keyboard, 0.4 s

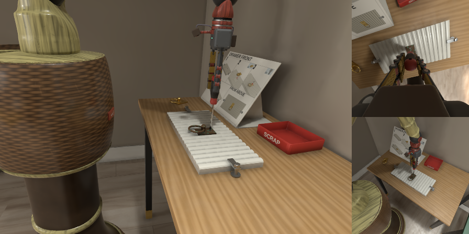R 142 178 758, -1 100 0, 1 0 -100, 31. Base. Camera 358, 2 37 93, 100 -4 0

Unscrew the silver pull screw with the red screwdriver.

> d1 s1 q47 x31
